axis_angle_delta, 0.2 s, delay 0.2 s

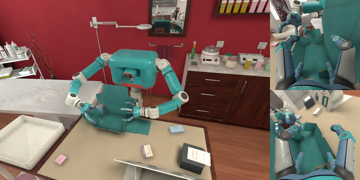R 600 -68 150, 3 89 -46, 25 -46 -85, 106, tips 0 -60 123, 60 0 123, 0 60 123, -59 0 123. L 486 86 136, 1 -98 -20, -79 -13 60, 106, tips 0 60 123, 59 0 124, 0 -60 123, -59 0 124. Base. Camera 1163 422 817, -78 -29 -56, -32 95 -4

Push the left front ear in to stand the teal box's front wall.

right position: -0.9 -0.1 -0.6; rotation: -0.46 -0.53 0.72 0.7; gripper: 10.7; thumb: 0.0 0.0 0.0; index: 0.0 0.0 0.0; middle: 0.0 -0.1 0.0; ring: 0.0 0.0 0.0
left position: 0.0 0.0 -0.5; rotation: 0.08 -1.00 0.05 0.6; gripper: 10.7; thumb: 0.0 0.0 0.0; index: 0.0 0.0 0.0; middle: 0.0 0.0 0.0; ring: -1.0 0.0 -0.2
base: 0.0 0.0 0.0
